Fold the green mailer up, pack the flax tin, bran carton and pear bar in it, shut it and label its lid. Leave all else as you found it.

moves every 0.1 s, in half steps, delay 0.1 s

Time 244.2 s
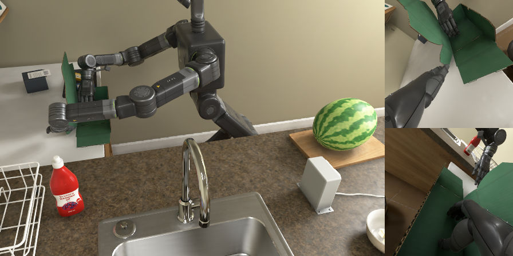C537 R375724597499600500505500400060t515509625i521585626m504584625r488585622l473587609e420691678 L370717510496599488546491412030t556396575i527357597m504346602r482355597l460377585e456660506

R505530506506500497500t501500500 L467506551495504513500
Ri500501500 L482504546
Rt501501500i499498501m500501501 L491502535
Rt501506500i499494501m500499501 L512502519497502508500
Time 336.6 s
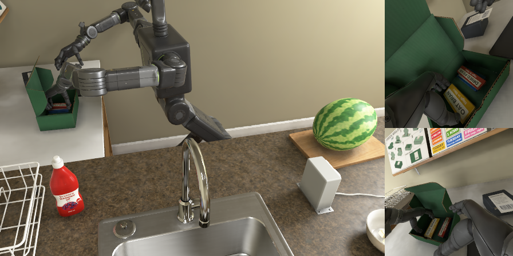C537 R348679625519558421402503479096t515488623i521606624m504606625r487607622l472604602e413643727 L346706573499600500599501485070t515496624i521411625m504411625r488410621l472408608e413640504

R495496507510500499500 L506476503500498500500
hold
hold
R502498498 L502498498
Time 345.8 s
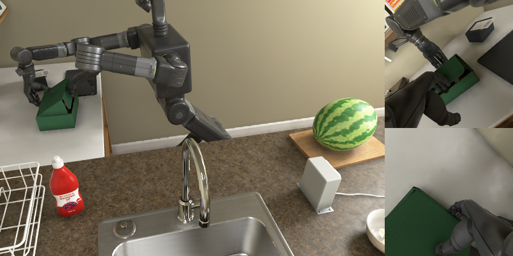C537 R327704583565575514427566485083t515498624i521596625m504596625r487595621l472595607e363662640 L370702592490600498598510515070t515496624i521410625m504412625r488410621l472408608e408625524

hold
Rt500505500i500498500
Rt500504500r500499500
Rt500503500i500499500 L500494498
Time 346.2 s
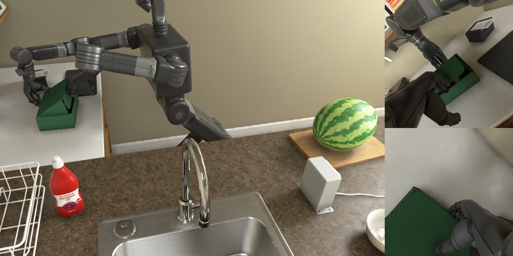C537 R327704583565575514427566485082t515498625i521595626m504595625r487591621l473589609e363662640 L370702592490600498598510515071t515496624i521410625m504411625r488410621l472408608e408625524

Rt500502500i500499500m500499500 L500494498500500502500
R504502502498500504500 L496498498500500504500
R504502502499500506500t500502501 L492502499
R504504504499500506500t500502501i501500500 L490504501499500506500
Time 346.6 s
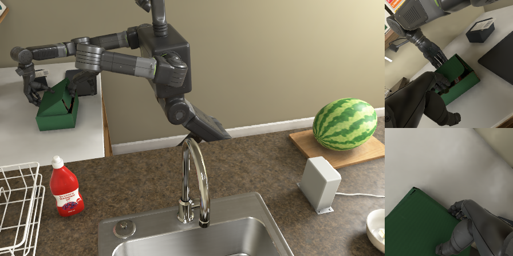C537 R327704583564576513426566485083t515497624i521595626m504595625r487591621l473589609e363662640 L369702592489599499598511515071t515496624i521410625m504410625r488410621l472408608e408625524

R504504504499500506500m500501500r500506500l499509497 L490504501499500506500
Ri500501500
R506504501500500504500t500502500 L494498499
Rt500501500
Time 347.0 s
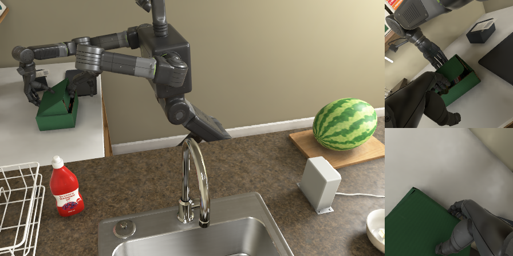C537 R327704583563577512425564484083t515497625i521596626m504595625r487596621l473595607e363663642 L368703592487599498598514515071t515496624i521410625m504410626r488410621l472408608e408626525

Lm501493499
hold
Lm501493499
hold
R506506501499500506500 L496498498498500504500
R506506501499500510500 L498500500497500510500m500493499e496510500
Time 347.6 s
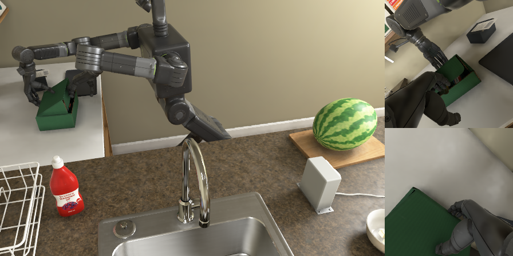C537 R327704583562577513424564484083t515497624i521596626m504596625r487597621l473596607e363663642 L368703592486599498598514515071t515496624i521410625m504411626r488410621l472408608e407626525

R508508503497498512500t500500501m500501500 L502502502498500516500e493520507
R510508503497498514500t500501500 L504502502498500520500e491528507
R512506503497498514500 L506498501498500520500e493528507
R512508503497500514500t499501500 L510500503498500516500
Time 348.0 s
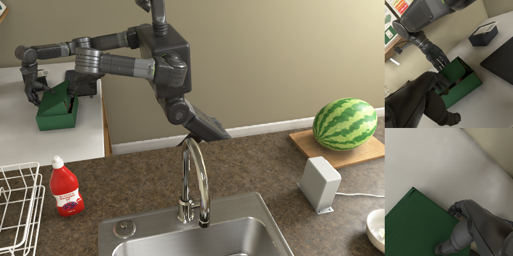C537 R327704583557581512420558483084t516497624i521596626m504596625r487597621l473596607e363664645 L368704593476597496596525515070t515496624i521410625m504411625r488410621l472408608e406629526

R510508501497500514500 L508498501499500510500e494522505
R510506503497500514500t498500500e500512524 L504496500499500506500
R508506503499500512500 Le499506494
R506502501
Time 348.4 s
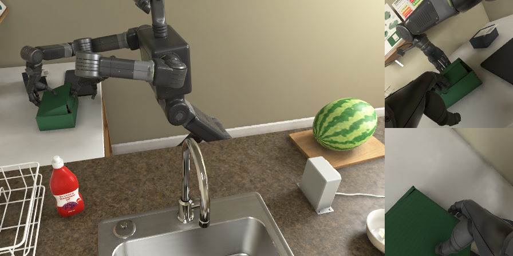C537 R328705584550586510416551482083t516498624i521596626m504596625r487597621l473596607e363667650 L370705593470595495594531515070t515496624i521410625m504411625r488410621l472408608e405634527

hold
Lm499492500
Rt498500500
L500492496
Rt497500500 L508472481500500500500
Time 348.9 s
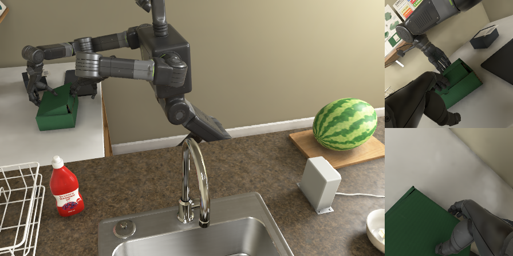C537 R328706584549587510415550483084t516498624i521596626m504596625r487597621l473596607e363666650 L370705593470595495594531515070t515496624i521410625m504411625r488410621l472408608e405634527

L516448460502502498500
R508504501497498510500t497500500 L512444435501504494500e540456416
R510504501496500518500 L500458418501506490500m500502500e551462405
R512506503496500522500 L489468409501508488500m500506500e562470394
